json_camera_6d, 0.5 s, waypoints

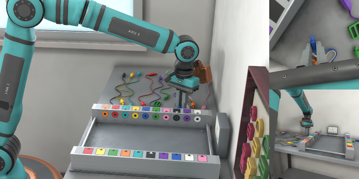R 177 59 1366, -1 91 41, -75 -28 60, 12. Camera 651, 0 -91 -41
{"arm": {"position": [0.177, 0.059, 1.366], "rotation": [-0.658, 0.308, -0.687, -0.753, -0.279, 0.597], "gripper": 0.012}}

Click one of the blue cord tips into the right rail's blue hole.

{"arm": {"position": [0.114, 0.013, 1.281], "rotation": [-0.497, 0.357, -0.791, -0.868, -0.211, 0.450], "gripper": 0.000}}
